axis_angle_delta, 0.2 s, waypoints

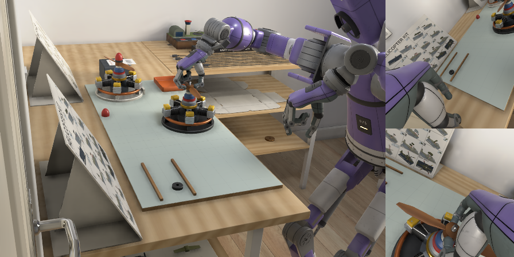R 385 -454 132, 6 17 -98, 95 -32 0, 13, tips 18 27 107, 17 65 108, 6 45 62, -10 43 56. L 462 70 214, 0 0 -100, -65 76 0, 18, tips 15 -25 125, 15 -70 126, 6 -44 74, -10 -40 66. Base. Camera 1300 679 675, -58 -70 -43, -79 62 6

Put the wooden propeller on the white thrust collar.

right position: 0.0 0.0 -0.7; rotation: 0.06 -0.99 0.14 0.1; gripper: 0.0; thumb: 0.0 0.4 -0.2; index: 0.1 -0.7 -0.3; middle: 0.0 -0.1 0.1; ring: -0.1 0.0 0.0
left position: 0.0 0.0 0.0; gripper: 1.7; thumb: 0.0 0.0 0.0; index: 0.0 0.1 0.0; middle: 0.0 0.1 -0.1; ring: 0.0 0.0 -0.1
base: 0.0 0.0 0.0
